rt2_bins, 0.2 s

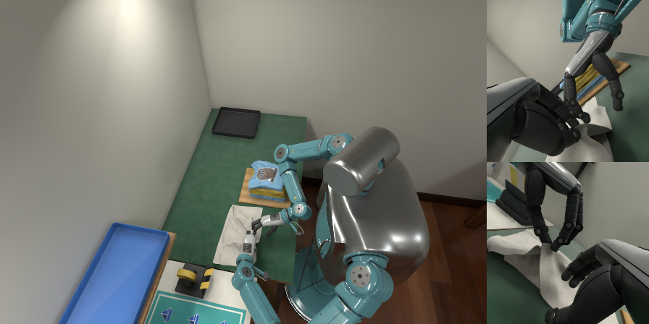R 381 -37 36, 37 17 -92, 93 1 37, 44, tips 15 17 125, 21 76 125, 4 76 125. L 422 22 70, 1 -47 -88, -2 88 -47, 0, tips 16 -43 122, 21 -57 125, 4 -56 123. Base. Camera 356 466 1195, 10 -61 -78, -99 -9 -5

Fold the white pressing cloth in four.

0 129 133 128 133 128 131 138 128 128 128 128 128 128 128 128 128 130 128 130 116 127 126 255 128 128 128 128 128 128 128 128 128 128 128 128
